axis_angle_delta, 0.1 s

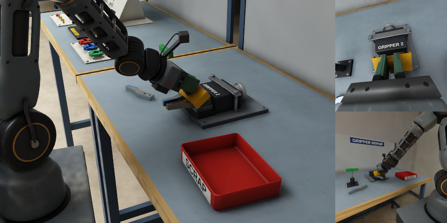R 472 188 92, 83 12 -54, 15 -99 1, 15. Base. Camera 177 -724 509, 22 86 -46, 96 -26 -3

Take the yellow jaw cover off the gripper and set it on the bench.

position: 0.0 0.0 0.4; gripper: 0.0
base: 0.0 0.0 0.0
